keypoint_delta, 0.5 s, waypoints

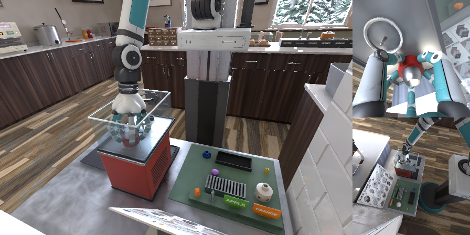R -171 344 448, -9 97 -23, -27 -25 -93, 58, tips 0 -37 145, 34 -11 147, 22 29 147, -22 31 147, -35 -10 145. Base. Camera 576, -2 53 85, 100 4 0

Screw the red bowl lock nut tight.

R500500501424490488577509511t500498501i500500500m499500500r500499500l500498501 B500500500
